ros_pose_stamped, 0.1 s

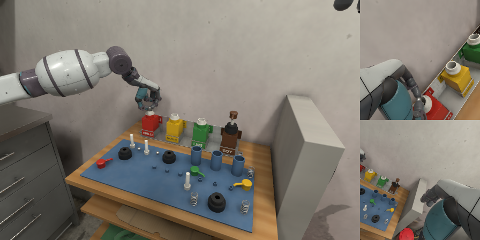R 520 -330 509, 0 0 -100, 100 0 0, 119, tips 21 -14 152, 30 130 154, 6 130 155. L 909 210 127, -1 0 -100, -97 26 1, 0, tips 24 -42 133, 27 -71 136, 9 -54 81. Camera 255 -270 472, 80 40 -44, 46 -89 2
right_pose: {position: {x: 0.5205, y: -0.3301, z: 0.5090}, orientation: {x: -0.707, y: -0.707, z: -0.001, w: 0.001}}
right_gripper: {position: 0.1190}
right_thumb: {thumb_x: 0.0213, thumb_y: -0.0136, thumb_z: 0.1519}
right_index: {index_x: 0.0299, index_y: 0.1296, index_z: 0.1536}
right_middle: {middle_x: 0.0058, middle_y: 0.1303, middle_z: 0.1545}
left_pose: {position: {x: 0.9086, y: 0.2100, z: 0.1271}, orientation: {x: 0.608, y: -0.794, z: -0.002, w: 0.003}}
left_gripper: {position: 0.0002}
left_thumb: {thumb_x: 0.0242, thumb_y: -0.0424, thumb_z: 0.1331}
left_index: {index_x: 0.0269, index_y: -0.0714, index_z: 0.1356}
left_middle: {middle_x: 0.0087, middle_y: -0.0545, middle_z: 0.0813}

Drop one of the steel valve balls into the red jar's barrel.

right_pose: {position: {x: 0.5204, y: -0.3302, z: 0.5090}, orientation: {x: -0.707, y: -0.707, z: -0.001, w: 0.001}}
right_thumb: {thumb_x: 0.0212, thumb_y: -0.0135, thumb_z: 0.1519}
right_index: {index_x: 0.0300, index_y: 0.1295, index_z: 0.1536}
left_pose: {position: {x: 0.9085, y: 0.2097, z: 0.1271}, orientation: {x: 0.608, y: -0.794, z: -0.002, w: 0.003}}
left_thumb: {thumb_x: 0.0242, thumb_y: -0.0414, thumb_z: 0.1331}
left_index: {index_x: 0.0269, index_y: -0.0724, index_z: 0.1356}
left_middle: {middle_x: 0.0087, middle_y: -0.0545, middle_z: 0.0812}
